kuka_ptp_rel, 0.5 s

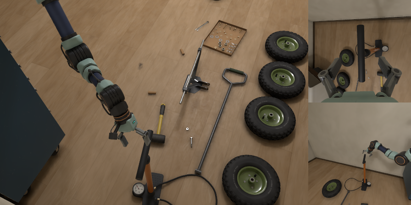R joints -58 30 75 1 -71 -129, 334 550 656, 27 49 -83, 20 -87 -45, 96. Torso joints 130. Base. Camera 718 833 1637, -50 -25 -83, -40 92 -4

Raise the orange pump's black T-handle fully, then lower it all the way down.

PTP_REL {A1 0.03, A2 4.33, A3 -14.97, A4 -0.16, A5 10.55, A6 0.23}
GRIP(64.0)
